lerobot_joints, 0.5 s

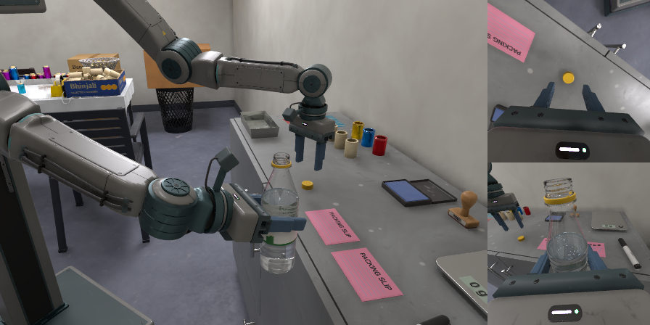R joints 42 -16 27 72 -42 80, 769 141 126, 48 82 -31, 87 -50 0, 62. L joints 36 19 51 15 -89 60, 670 458 77, 0 0 -100, -95 32 0, 55. Torso joints 915. Camera 992 -314 454, -51 75 -42, 83 56 -1
{"right_j1.pos": 41.8, "right_j2.pos": -16.3, "right_j3.pos": 26.6, "right_j4.pos": 72.1, "right_j5.pos": -41.9, "right_j6.pos": 79.5, "right_grip.pos": 56, "left_j1.pos": 36.2, "left_j2.pos": 19.4, "left_j3.pos": 51.2, "left_j4.pos": 15.4, "left_j5.pos": -88.6, "left_j6.pos": 59.5, "left_grip.pos": 50, "t1.pos": 915.5}

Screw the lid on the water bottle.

{"right_j1.pos": 41.6, "right_j2.pos": -16.3, "right_j3.pos": 27.1, "right_j4.pos": 71.9, "right_j5.pos": -42.0, "right_j6.pos": 79.8, "right_grip.pos": 52, "left_j1.pos": 36.3, "left_j2.pos": 19.4, "left_j3.pos": 49.8, "left_j4.pos": 15.2, "left_j5.pos": -87.5, "left_j6.pos": 59.8, "left_grip.pos": 50, "t1.pos": 915.6}
